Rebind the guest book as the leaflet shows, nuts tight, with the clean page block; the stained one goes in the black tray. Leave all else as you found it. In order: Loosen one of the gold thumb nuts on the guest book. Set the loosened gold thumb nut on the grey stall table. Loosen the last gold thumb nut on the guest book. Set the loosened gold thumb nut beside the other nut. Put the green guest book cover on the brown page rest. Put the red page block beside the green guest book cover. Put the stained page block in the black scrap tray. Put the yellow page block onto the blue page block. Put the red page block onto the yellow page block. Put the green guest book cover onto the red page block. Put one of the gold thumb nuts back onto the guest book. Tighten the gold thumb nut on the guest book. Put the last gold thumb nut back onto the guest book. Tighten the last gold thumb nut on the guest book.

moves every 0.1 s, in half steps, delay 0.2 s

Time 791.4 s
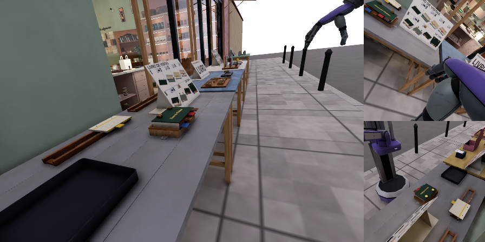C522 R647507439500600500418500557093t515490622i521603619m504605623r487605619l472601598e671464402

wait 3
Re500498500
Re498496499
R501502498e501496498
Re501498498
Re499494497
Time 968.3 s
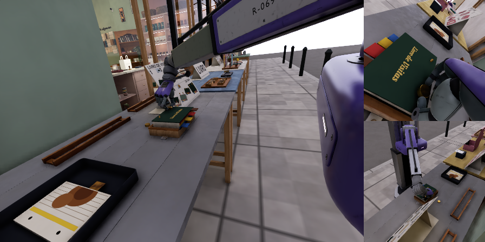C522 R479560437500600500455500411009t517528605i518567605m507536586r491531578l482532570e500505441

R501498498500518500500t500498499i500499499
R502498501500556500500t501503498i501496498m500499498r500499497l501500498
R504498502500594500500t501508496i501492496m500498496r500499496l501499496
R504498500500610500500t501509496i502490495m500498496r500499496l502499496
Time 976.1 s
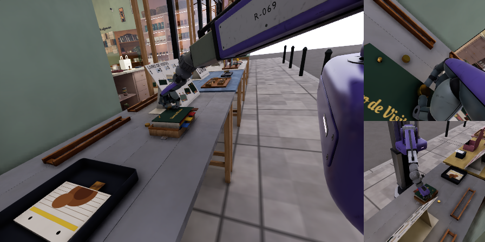C522 R481559437501600499416501554003t517530604i518564605m507532575r492528569l484530559e516503402

R499498497504528502500
Rm500501498r500501497
hold
hold
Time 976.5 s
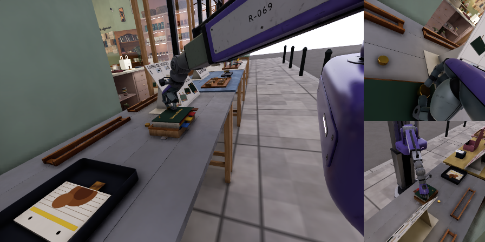C522 R481559437500600500443500582003t517530604i518564605m507532572r492528566l483531557e513503396

R500500500500506500500
R500500500500514500500
R501500498503526499500
R501500498503540499500
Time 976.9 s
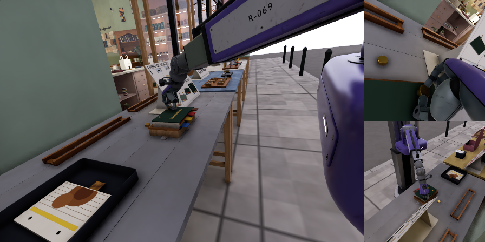C522 R481559437500600499445501584003t517530604i518564605m507533571r492529565l483531557e512503395

R501500498500548500500
R501500498502550501500
R501500498502550501500
R501500498503550499500
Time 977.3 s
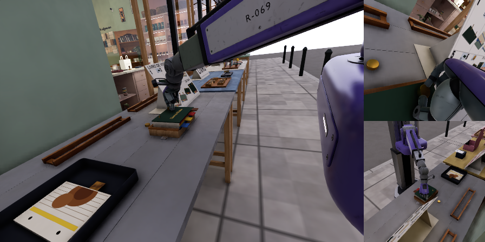C522 R481559436500600499471501596003t517530604i518564605m507533571r492529565l483531557e506503391

R501500498501550498500
R501500498501552498500
R500498500503552499500
R500498500503550499500
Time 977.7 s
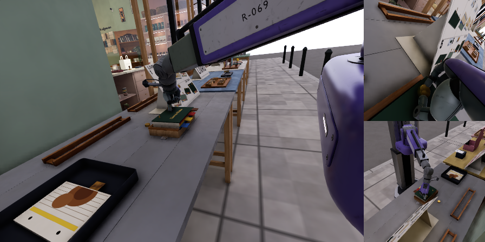C522 R481559436500600499507501600003t517530604i518564605m507533571r492529565l483531557e497503390

R501500498500550500500t505519490i504481489m500500499r499500498
R501500498500550500500
R501500498501550498500
R500500500501552498500
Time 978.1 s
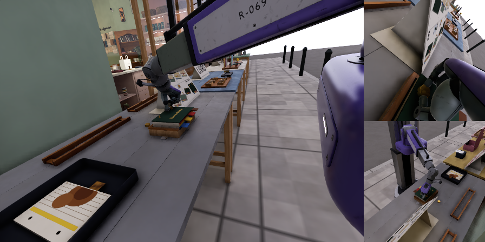C522 R481559436499600499543501591003t516530604i518564605m507533570r492528564l483531557e488503392

R500500500501542498500
R502498501500494500500
R503498499
hold
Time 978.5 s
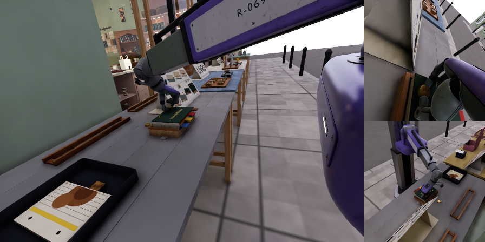C522 R480559436500600500567500574003t515530604i518564605m507533570r492528564l483531557e483503394

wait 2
Rt504516492i503485491
Rt502506497i501494497r500500499
Rt500499500i500501500r500500499l500500499
Rr499500500l499500500
Rt500498500r499500500l500500501
Ri500501500r500500501l500500501
Rt500497500i500502500r501500500
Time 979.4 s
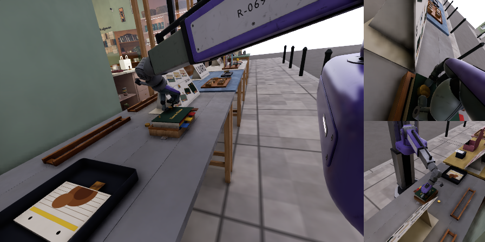C522 R481559436500600500560501580006t517528605i518566606m507533570r491528565l482531556e484503394

Rt500494500i499507500m500500504r500500503l501500504
Rt500494500i499508499m500502509l500501505
Rt500496500i499505500r500502509l500501507
Rm500503509r500502507l500501509
Rm500502508r500501505
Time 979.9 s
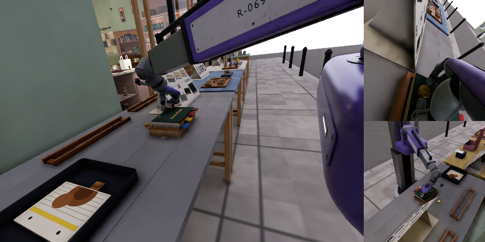C522 R481559436500600500560500580016t517523605i517573605m507533576r492528568l482531560e484503394

Rr499502505l500501506
Rm499501505r500501503
R500494500500498500500r500501502
R498474499500484500500l500500502
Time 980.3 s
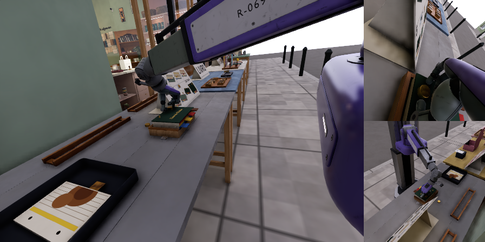C522 R481559436500600500560500580018t517522605i517574606m507536584r491531577l482532568e484503394

R495456498500466500500
R479462493500442500500
R461484489500422500500
R448494488502410501500
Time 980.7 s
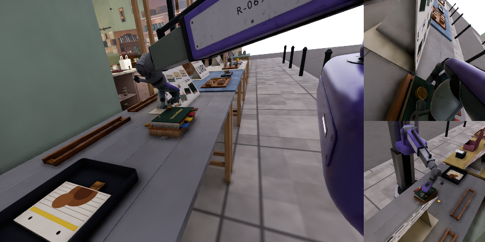C522 R479553436500600499545501590018t517522605i517574606m506536586r492531578l482532570e488498390

R447496487501406503500
R447498487499404502500
R448498488501406503500
R448496488501406503500
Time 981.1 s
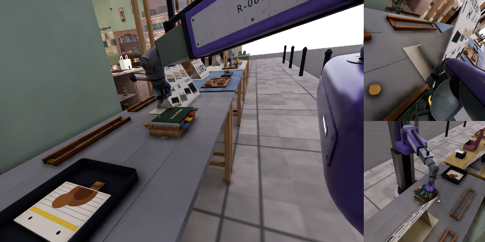C522 R468552433501600499480501598018t517522605i517574606m506536586r492531578l482532570e494497389

R447498487499406502500
R449518491498412504500
R456540491498422504500
R474554495498450504500
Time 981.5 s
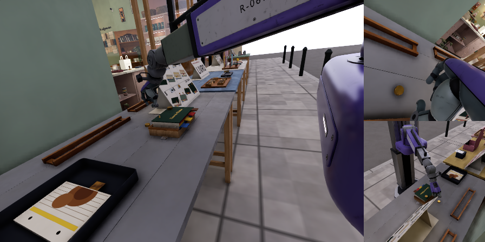C522 R457553430502600501422501563018t517522605i517574606m506536586r492531578l482532570e495498398

R488556497498478504500
R496538498499492502500
hold
R503500499
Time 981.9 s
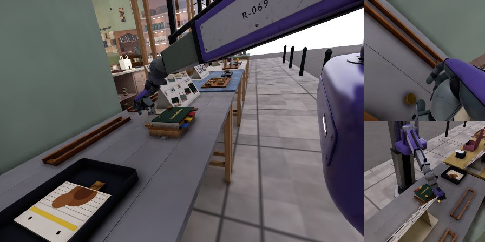C522 R451564429500600501407500536018t517522605i517574606m506536586r492531578l482532570e493508404

hold
R503500499
R502520501
R504542502
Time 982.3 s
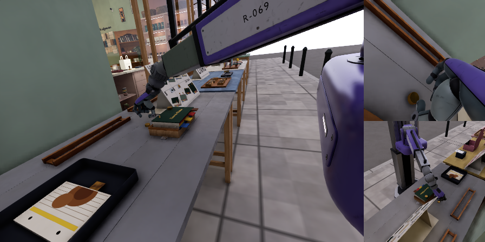C522 R451564429500600501406500535018t517522605i517574606m506536586r492531578l482532570e493508404

R505548502
R504542502
R503528499
hold
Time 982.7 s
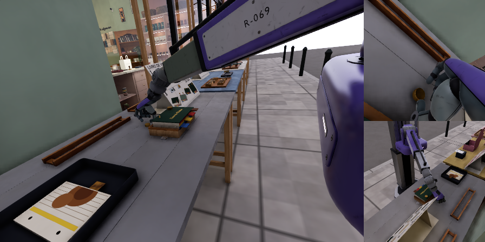C522 R452573430500600500406500535018t517522605i517574606m506536586r492531578l482532570e494516404

hold
Rt500501500i500498500
Rt501505499i501495499
Rt500508499i501492499
Rt500511500i501490499
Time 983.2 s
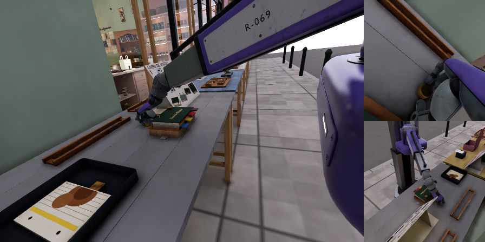C522 R452575430500600500406500535017t517522605i517573606m506536586r492531578l482532570e494517404

Rt500500499i500498499
Rt500502498i500497498m501499497r500499497l501500498
Rt501505497i501493496m501498496r500499496l502499496
Rt501507497m501498496r500499496
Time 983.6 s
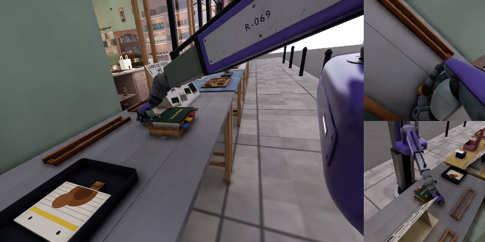C522 R452575430500600500406500535008t517529604i518567605m506536586r492531578l482532570e494517404

Rt501509497i502491496m500498496r500499496l502499496
Rt501509497i502491497m500498496r500499496l502499496
Rm500499496r500499496
Rt500509496m500499496r500499496l501499496
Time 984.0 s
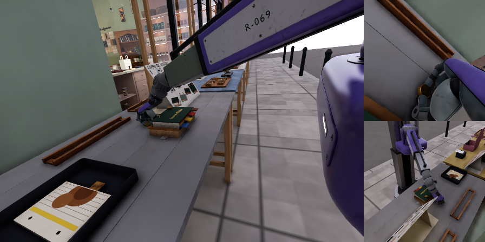C522 R452575430500600500406500535005t518530603i518564604m507534581r492530574l483531565e494517404

Ri501491496m500499496r500499496
R501496498m500499496r500499496l500500497
R500476500499492502500m500499496r500499496
R502450501499480502500
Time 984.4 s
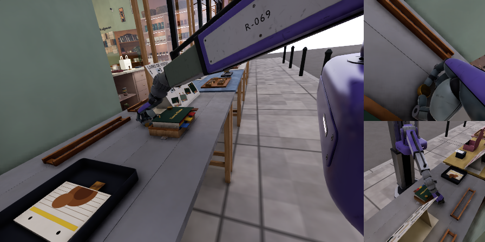C522 R452575430500600500406500535003t518530604i519565605m507532576r492529570l484530561e494517404

R503416499500464500500m500500497r500500496l500501498
R506394496500450500500
R514408489498432499500
R524440480498416499500m500501498r500500497
